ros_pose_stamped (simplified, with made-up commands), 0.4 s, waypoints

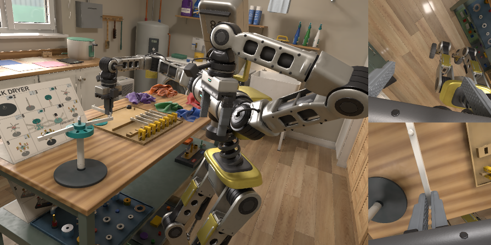R 431 -303 195, -1 0 -100, -76 -65 1, 7. L 199 277 388, 0 0 -100, 0 -100 0, 110. Base. Camera 478 857 631, -31 -88 -37, -95 29 11
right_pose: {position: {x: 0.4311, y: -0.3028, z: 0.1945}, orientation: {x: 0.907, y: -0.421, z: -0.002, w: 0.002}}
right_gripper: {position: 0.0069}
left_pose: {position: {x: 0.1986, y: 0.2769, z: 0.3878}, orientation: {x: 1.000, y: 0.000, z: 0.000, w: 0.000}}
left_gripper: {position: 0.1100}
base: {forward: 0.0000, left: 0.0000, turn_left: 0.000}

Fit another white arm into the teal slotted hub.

right_pose: {position: {x: 0.5231, y: -0.1974, z: 0.2433}, orientation: {x: 0.899, y: -0.437, z: -0.001, w: -0.002}}
right_gripper: {position: 0.0000}
left_pose: {position: {x: 0.1986, y: 0.2770, z: 0.3877}, orientation: {x: 1.000, y: 0.000, z: 0.000, w: 0.000}}
